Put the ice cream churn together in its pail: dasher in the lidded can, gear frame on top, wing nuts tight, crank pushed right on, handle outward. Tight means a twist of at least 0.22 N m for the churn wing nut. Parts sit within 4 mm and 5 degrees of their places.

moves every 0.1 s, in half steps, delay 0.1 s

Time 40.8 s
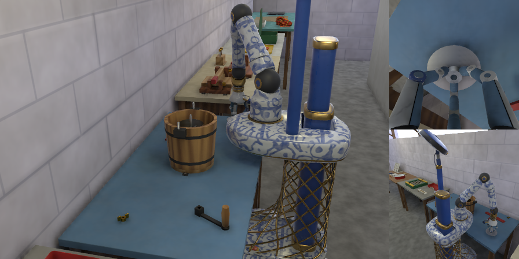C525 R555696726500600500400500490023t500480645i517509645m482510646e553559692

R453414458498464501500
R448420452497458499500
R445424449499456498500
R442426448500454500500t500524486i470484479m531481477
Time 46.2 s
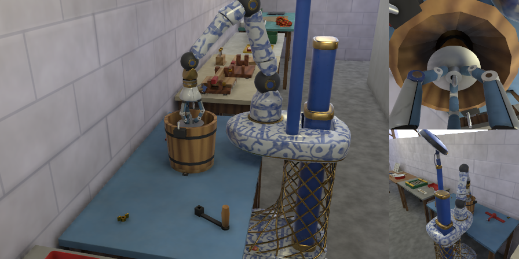C525 R493660624500600499532499405029t500478646i518511646m479511646e553545644

Rt500495501
Ri504502501
hold
Rt500499500
Ri501500500
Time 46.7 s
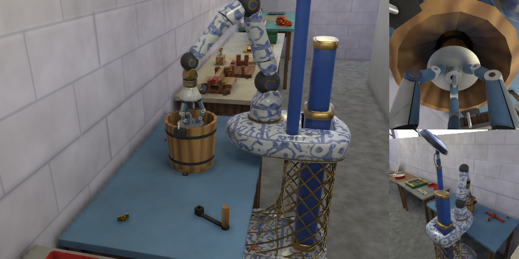C525 R493660624500600499532499405040t500472647i524514646m476514646e553545644

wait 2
R500480500
R501458502t500497500i503501500m497502500
R500432506t500491500i508504500m492504500
R498416516500502500500t500487500i511507500m489507500
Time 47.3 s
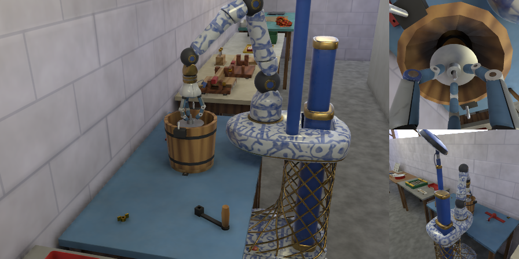C525 R493653624500600499532499405044t500470646i526515647m474515646e556544644

R492420544500512500500m491505500
R489438574499524498500
R486460594499538498500
R484478601500546500500i501500500
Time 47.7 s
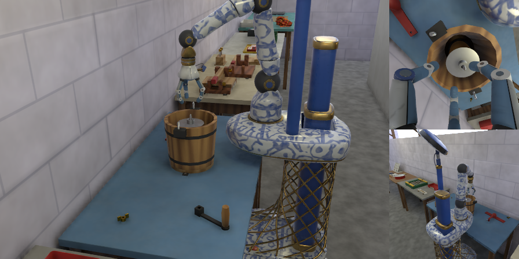C525 R491638635500600498520498402067t500458646i536521647m464521646e565542646

R483498604502552499500
R483516604502554499500
R484530601502556499500
R486536598502558499500
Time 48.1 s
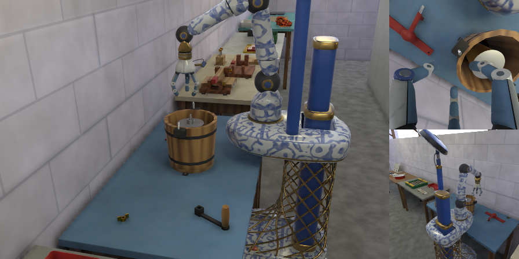C525 R488638655500600498486498401068t500458646i536521647m464521646e563543649

R487544596502558499500
R486550594500556500500
R487552591501552502500e446518522
R486554590503546501500
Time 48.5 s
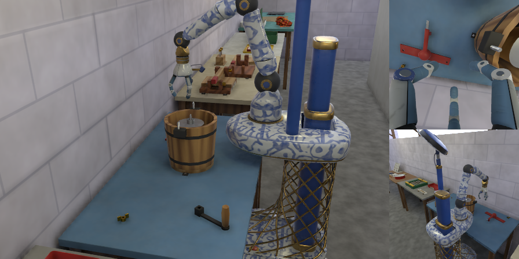C525 R485649678500600498442498419068t500458646i536521647m464521646e553545654

R485558586503536501500
R487562587502526499500
R489566584502514499500
R488570578501504502500
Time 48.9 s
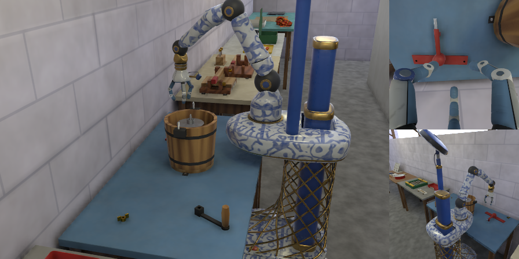C525 R482660695501600498425499434068t500458646i536521647m464521646e540551661

R488576572
R489582563
R493582542
R496574523
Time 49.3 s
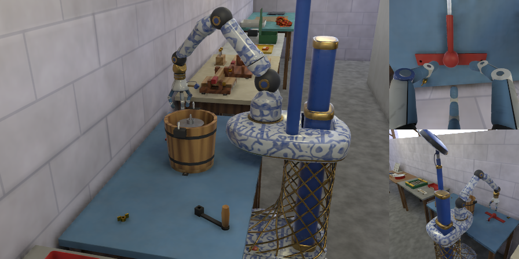C525 R480679712500600498423499436068t500458646i536521647m464521646e529561672

R497554508
R498534501
R499514498
R502504499
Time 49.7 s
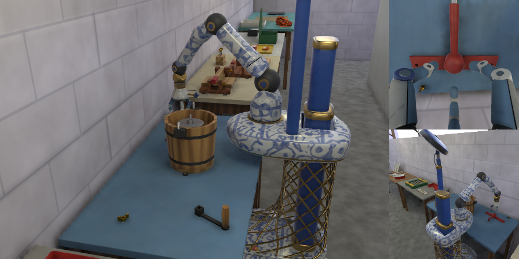C525 R479689714500600499423499436068t500458646i536521647m464521646e523568677

hold
hold
R497522499
R497546499501500497500
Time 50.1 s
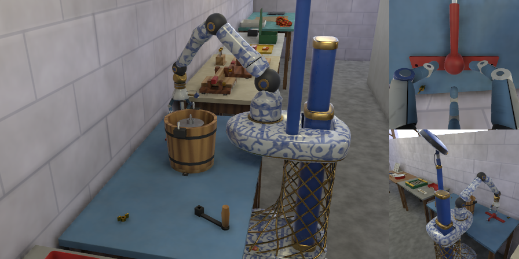C525 R479689714500600499423499436068t500458646i536521647m464521646e523568677

R498558501
R500556500t500503500i498499500m502499500
R502542499i495497499m505497499
R500526500501500502500t500512497i484491496m515491496
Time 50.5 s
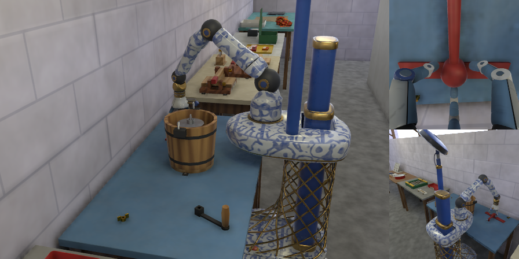C525 R479702714501600499423500436066t500459646i535520647m465520646e518575680

R500512500t500503500i497498500m503498500
R500504500t500498501i504502501m497502501
Ri506504502m494504502
Rt500502501i499500501m501500501
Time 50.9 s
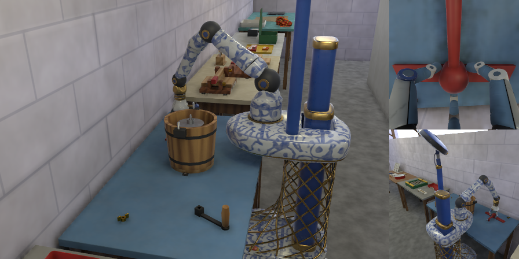C525 R479704714500600499423500436058t500463646i532518646m468518646e517577681

Rt500505500i496498500m504498500
Rt500506500
Rt500506500i495497500m505497500
Rt500501500i496497500m501499500
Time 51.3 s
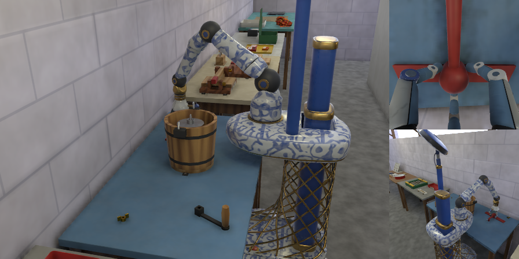C525 R479704714500600499423500436051t500467647i529517647m470517647e517577681

Rt500513495i485491494m515491494
Rt500525489i471483484m530483484
Rt500531485i464479477m537479477
Ri466480479m535479479
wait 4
R500496500
hold
hold
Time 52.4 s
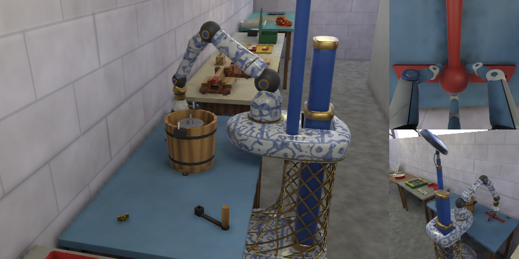C525 R479704714500600499423500436047t500469646i527516646m472516646e517577681

R500476500
R501452497
R503424490
R501400482e533444459
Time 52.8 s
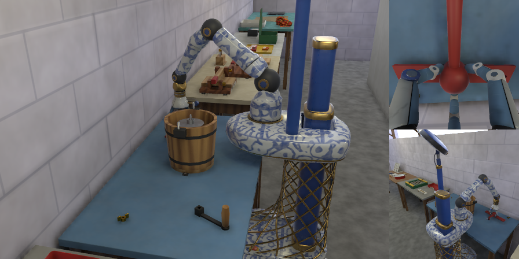C525 R479700714500600499423500436047t500469646i527516646m472516646e519574680

R503392469
R502396456500498500500
R503402449
R503404443499498498500
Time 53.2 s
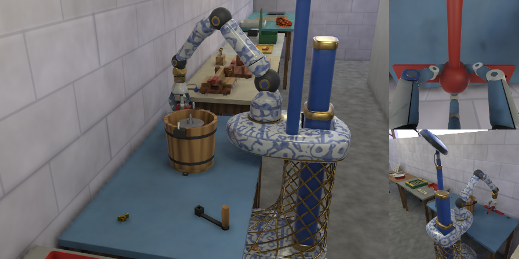C525 R480679708500600500424500435047t500469646i527516646m472516646e528561671

R506406439
R506410435499498498500
R506412433
R505414431497498499500
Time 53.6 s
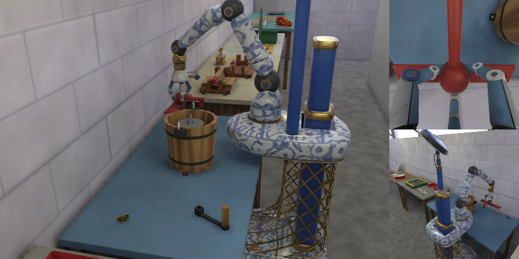C525 R481660695500600500424500434047t500469646i527516646m472516646e539551660

R506418429497496499500
R506420424
R508424419500498500500
R511430416500498500500
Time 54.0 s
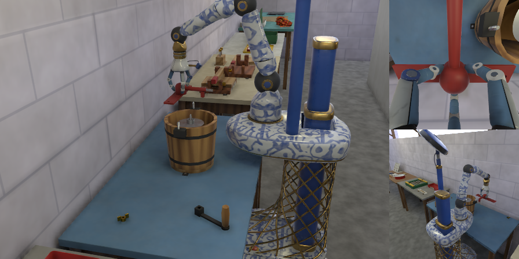C525 R482640677500600500426500433047t500469646i527516646m472516646e551546653

R512436411499498498500
R512444407499496498500
R516456401
R522466399497498499500
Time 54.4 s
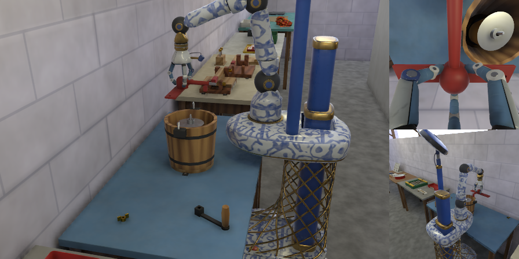C525 R484629661501600500427501432047t500469646i527516646m472516646e562543649

R523480396
R523496396497498499500
R522514399
R521530408500498500500
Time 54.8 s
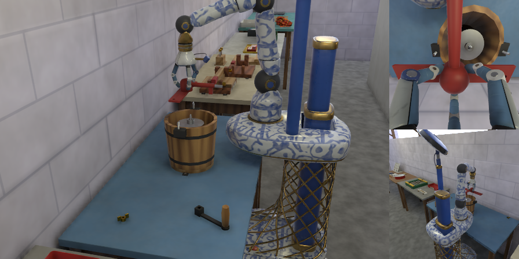C525 R490626636501600500428501431047t500469646i527516646m472516646e568542646

R517546435
R510556461497498499500
R505546485
R501528497t500528487i466479478
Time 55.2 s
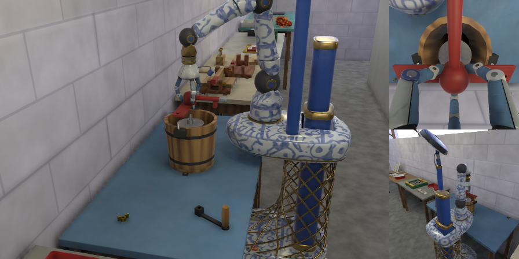C525 R493637624501600500429501430047t500469646i527516646m472516646e565542644

R501510502
R500500500
R500496500
hold
hold
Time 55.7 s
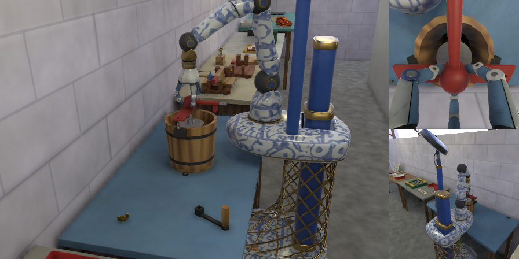C525 R493640624501600500429501430047t500469646i527516646m472516646e564542644

hold
R501504502
R503512501
R503514501
R503512501
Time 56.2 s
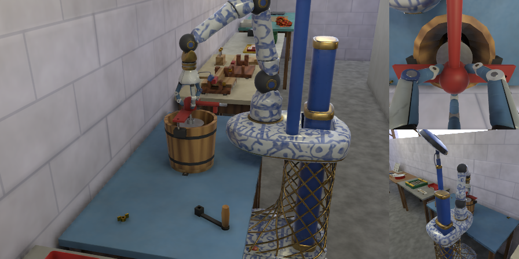C525 R493642624501600499429500430047t500469646i527516646m472516646e563542644

R500514500
R500516500
R500516500
R500516500
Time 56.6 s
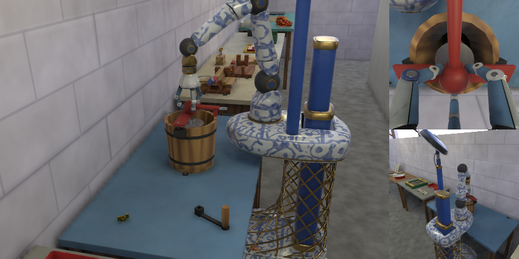C525 R493646624501600499429501430047t500469646i527516646m472516646e561543643

R501516502
R500514500
hold
R502500499
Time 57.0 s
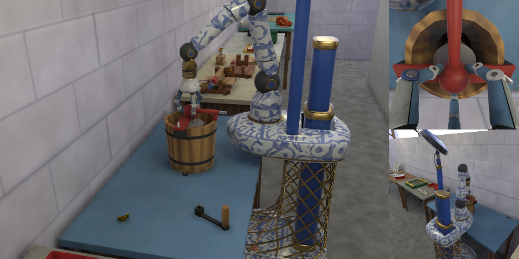C525 R493650624501600500429501430047t500469646i527516646m472516646e559543643

Rt500529487m534478479
hold
R500496500
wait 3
R500500500t500525489i470481482m531481483
Rt500511497i486491495m514491495
Rt500499500i500500501m500500501
Rt500499500i501501500m499500500
Rt500499500i501501500m499501500
Rt500499499i501501499m499501499
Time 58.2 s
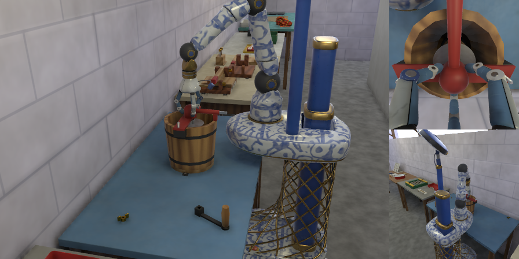C525 R493650624501600499429501430051t500467646i528517647m470517646e559543643

Rt500496500i504502500m497502500
Rt500494500i506503500m495503500
Ri505502500m496502500
Rm498501500
Ri501500500
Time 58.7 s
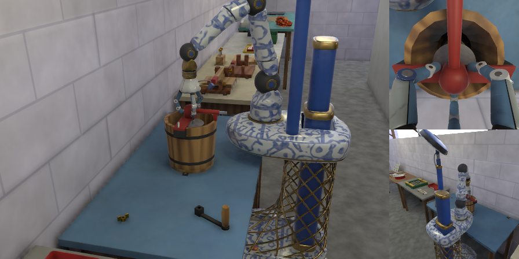C525 R493650624501600499429501430062t500461646i533520646m466520646e559543643

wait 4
R501500502
R501502502
hold
hold
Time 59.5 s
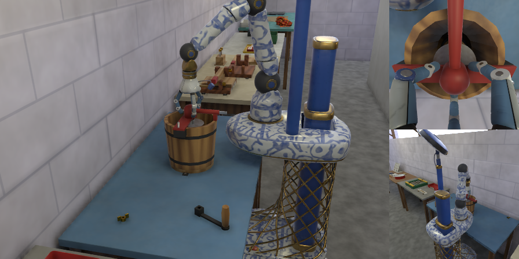C525 R493651624501600499429501430063t500460646i534520646m465520646e559543643

hold
R500480500
R500460500t500502500i498499500m502499500
R501434504t500508500i493496500m507496500
R499416513t500511500i490494500m510494500
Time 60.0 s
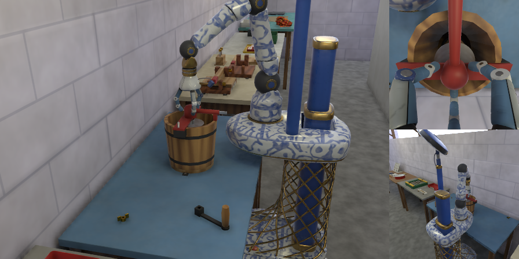C525 R493646624501600499429500430063t500461646i534520646m466520646e561543643

R490420540499504498500t500511500i490494500m510494500
R484436569499510498500t500501500i499499500m501500500
R480454590498516501500t500509497i489493496m511494496
R477470600498520501500t500502500i498499500m501499500
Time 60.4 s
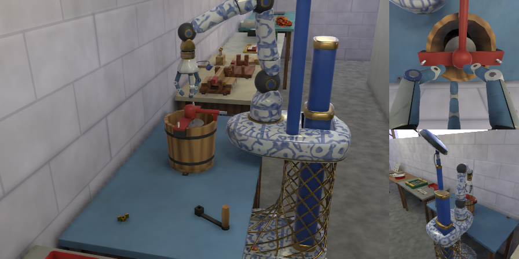C525 R491630632502600499426500432041t500472646i525514646m475514646e567542645

R477486604500524500500t500503501i497499501m502498501
R475500605500526500500t500502500i495498499m504497499
R477512604501526502500t500517493i478488489m522488489
R476522602501528502500t500501500i498499500m502500500
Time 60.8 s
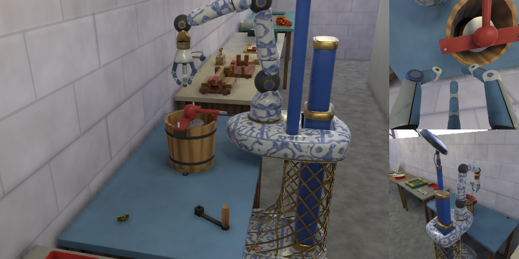C525 R486627654501600497416499446032t500476646i520512646m479512646e564542648

R477532600501530502500t500508497i492495496m509495496
R477540598501532502500t500491504i512507506m489506506
R478546595501532502500
R474550592501532502500
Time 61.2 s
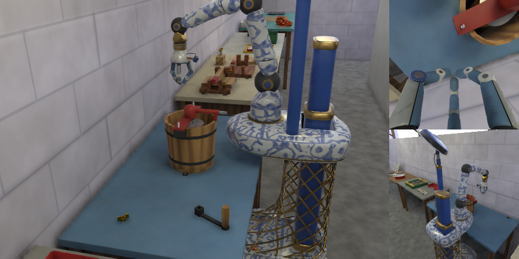C525 R481633676499600496406498466012t500483643i511507643m489507642e555544652

R476554590501532502500
R477556589501534502500
R479558588501534504500i501500500
R479560586501534504500
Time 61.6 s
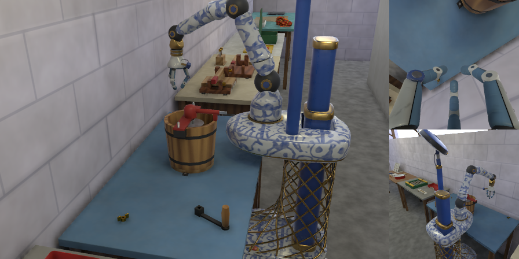C525 R476644695498600496401498489031t500476646i520512647m480511647e542550659

R476562585501534504500
R476564585501532504500
R477564582501532504500
R479564582501532504500
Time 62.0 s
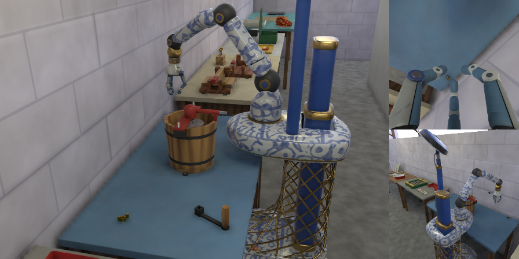C525 R471658714496600497401496514031t500476646i521512647m480512647e531559669

R478566580501530502500
R476568581501530502500
R476570581501528504500
R478570580501526504500
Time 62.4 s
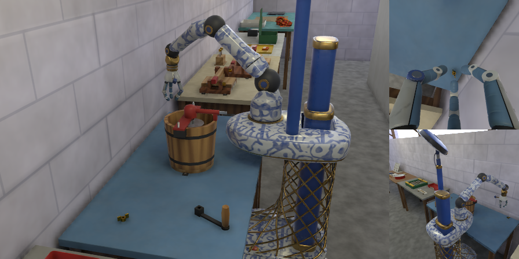C525 R468670730495600498406496534031t500476646i521512647m480512647e521572680

R479572575501526504500
R479576571501524504500
R483572554501518504500
R489566537501512504500
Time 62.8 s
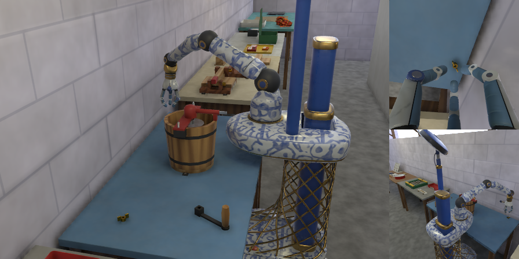C525 R463687749493600500415495553031t500476646i521512647m480512647e515591692

R491550516
R495534504501502502500
R499516498
hold
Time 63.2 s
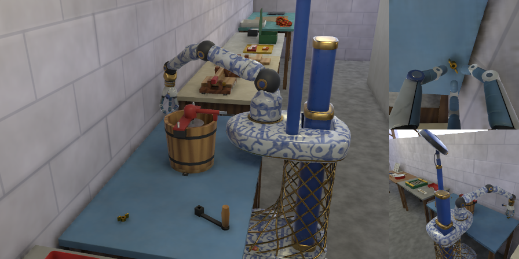C525 R461699754492600500419494558031t500476646i521512647m480512647e513601697

hold
R497524499502498499500
R498546501502494499500t500503500i498499500m502499500
R498546501t500503499i496498499m504498499
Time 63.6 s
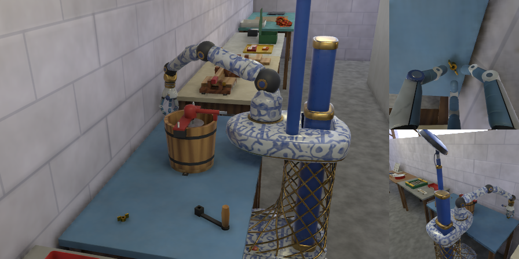C525 R461701754492600501418493557031t500476646i521512647m480512647e513603697

R500530500t500507497i490494496m510494496
R499514498t500502500i497498499m502499499
Rt500505498i494496497m506496497
R500500500t500497501i502501501m498501501
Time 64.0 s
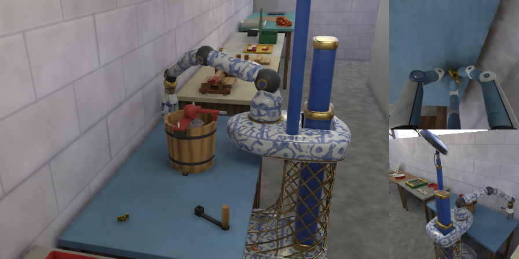C525 R461708754492600501417493556018t500481645i514508645m486508645e512607698

Rt500501499i497499499m503498499
Rt500504498i493496497m507497497
Rt500508497i489494495m510495495
Rm510495495
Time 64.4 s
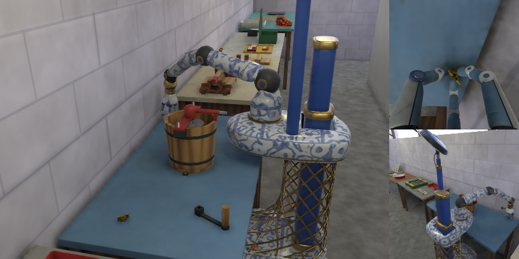C525 R461708754492600501417493556016t500482644i514508644m487507644e512607698

Ri490495495
Rt500505498i490495495m509496496
hold
hold
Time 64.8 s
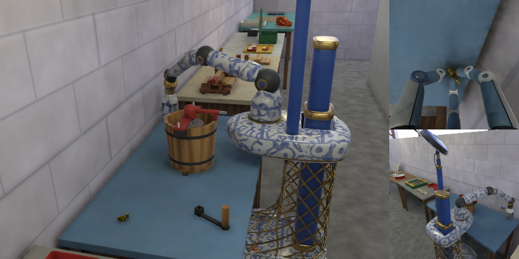C525 R461708754492600501417493556013t500484644i513507644m488505644e512607698

R500480500
R503458497
R511438480502496499500t500506498i493496497e502438473
R519422462501492497500e505416459
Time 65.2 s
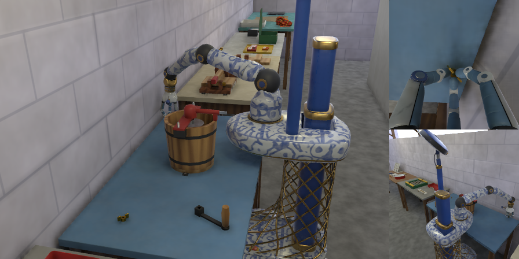C525 R461704754492600501417493556010t500485644i511506643m490505643e513604697

R525414445499488498500i492495496m508495496e516402453
R532416435499486498500t500508497i490494494m509494495
R534418430499486496500t500509495i488493492m511493493
R536420429499484496500t500510495
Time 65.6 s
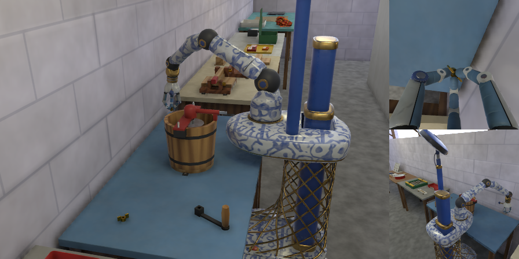C525 R466687743492600501413493549009t500485644i511506644m490505644e516584687

R536422429499482496500i488492492m511493493
R537422425499482496500t500509496
R537424425499482496500
R537424425499482496500
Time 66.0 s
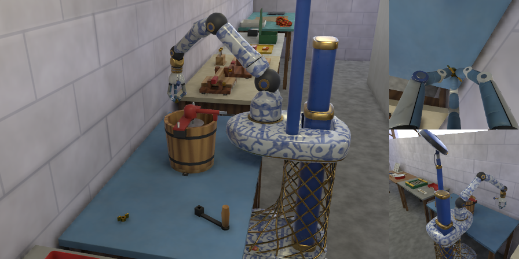C525 R474670728494600501408494538009t500486644i511506644m491505643e525565675

R537426425498482494500i487493491m511494493
R536426423498482494500
R537428420499480496500
R536430419499480496500
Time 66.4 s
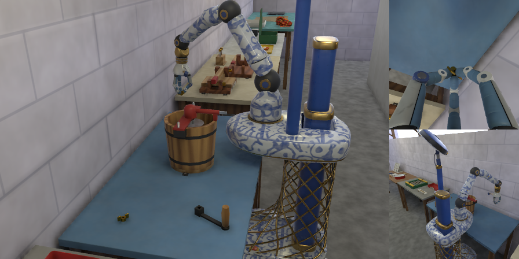C525 R482654711496600500403496525007t500488643i512506645m493505643e539552664

R535432415499482496500
R532436414500482496500
R531440410500482496500
R529446406499484496500
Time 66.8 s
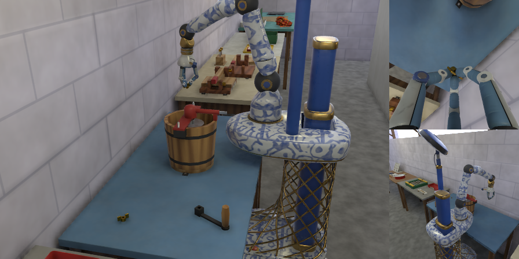C525 R489640693497600500401497511007t500488643i512506645m493505643e555544655

R523460400499484496500
R516476395499486496500
R511500392500488496500
R507524398499488498500
